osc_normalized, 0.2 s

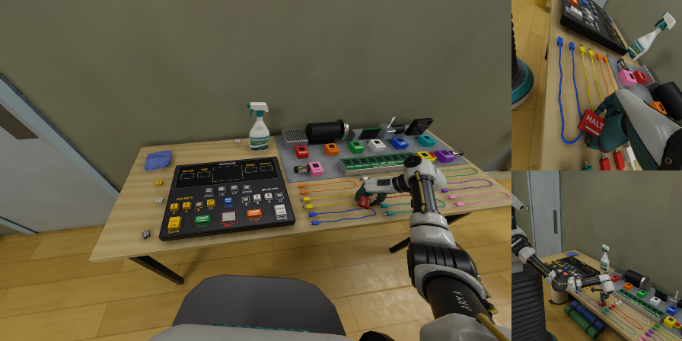R 492 -435 15, 0 0 -100, 43 90 0, 27, tips 15 16 125, 15 73 126, 6 43 74, -10 40 66, -21 39 60. Base. Camera 76 -1 649, 66 4 -75, 5 -100 0

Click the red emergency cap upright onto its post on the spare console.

[0.000, 0.000, 0.000, 0.000, 0.000, 0.000, 0.78, 0.000, 0.007, 0.000, 0.000, -0.015, 0.001, 0.000, 0.000, 0.000, 0.000, 0.000, 0.000, 0.000, 0.000, 0.000, 0.000, 0.000, 0.000]
